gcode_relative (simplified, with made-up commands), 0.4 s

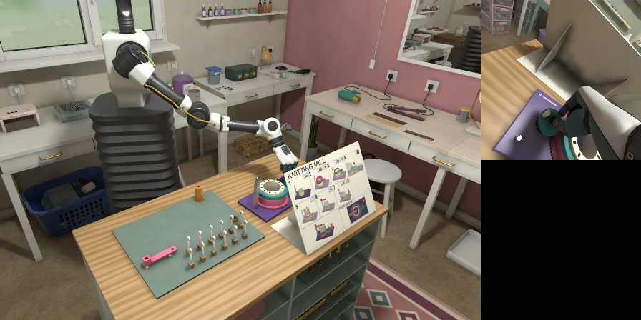R 625 -347 894, 0 0 -100, 56 -83 0, 0, tips 15 39 124, 16 52 126, 6 44 74, -10 40 66, -21 39 59. Base. Camera 224 -1509 1672, 14 85 -51, 99 -15 2

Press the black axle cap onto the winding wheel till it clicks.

G91 G1 X0.2 Y-0.5 Z-8.2
M100 (thumb) 1.0 3.0 -1.6
M100 (index) 1.0 -4.9 -2.0
M100 (middle) 0.1 0.5 -2.3
M100 (ring) 0.0 0.0 -2.5
M100 (little) 0.3 1.0 -1.1
